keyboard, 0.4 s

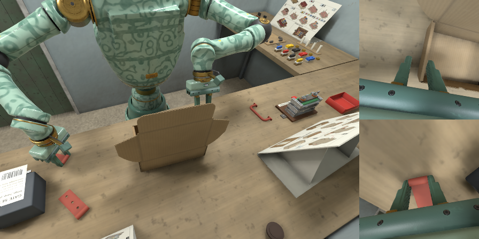R -390 612 338, 0 100 0, -20 0 -98, 34. L 115 489 485, 11 91 -39, -95 -1 -30, 30. Base. Camera 624, 4 74 67, 100 -6 0

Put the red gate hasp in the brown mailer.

R> d36 r47 w1 k1 e8 l1 x10
